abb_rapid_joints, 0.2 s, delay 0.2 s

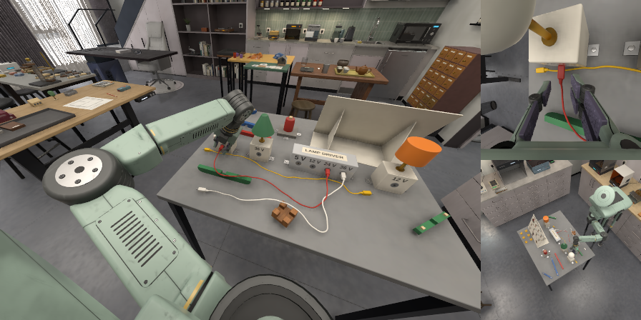R joints -85 105 83 108 102 91 -28, 688 329 71, 22 43 -88, 12 -90 -42, 35. Torso joints 566. Base. Camera 232 34 482, 67 31 -67, 41 -91 0
MoveAbsJ [-84.5,105.2,82.7,107.7,102.2,90.9,-27.8], vmax, fine, tool0;
g_MoveTo 35.3;
Set_torso [565.8];
Set_base [0.0,0.0,0.0];

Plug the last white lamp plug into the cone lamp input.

MoveAbsJ [-86.5,106.6,79.8,109.6,97.4,96.9,-44.6], vmax, fine, tool0;
g_MoveTo 34.8;
